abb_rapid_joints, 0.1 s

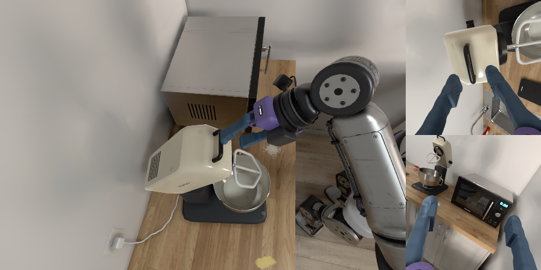R joints 35 55 29 123 -56 77 -14, 342 -294 429, 41 91 -7, 91 -41 11, 100. L joints 15 130 19 82 -83 99 -38, 354 597 529, 40 53 -75, -37 -65 -66, 38. Torso joints 251. Camera 200 722 917, 46 -16 -87, -54 -83 -13
T_ROB_R: MoveAbsJ [35.0,55.1,28.5,122.8,-56.5,76.9,-14.1], vmax, fine, tool0;
T_ROB_R: g_MoveTo 100.0;
T_ROB_L: MoveAbsJ [14.8,130.3,19.3,82.4,-83.3,98.5,-37.7], vmax, fine, tool0;
T_ROB_L: g_MoveTo 37.6;
Set_torso [250.8];

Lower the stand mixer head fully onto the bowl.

T_ROB_R: MoveAbsJ [35.1,55.1,28.5,122.8,-56.5,76.8,-14.1], vmax, fine, tool0;
T_ROB_L: MoveAbsJ [12.2,132.7,19.0,81.7,-84.6,98.6,-40.3], vmax, fine, tool0;
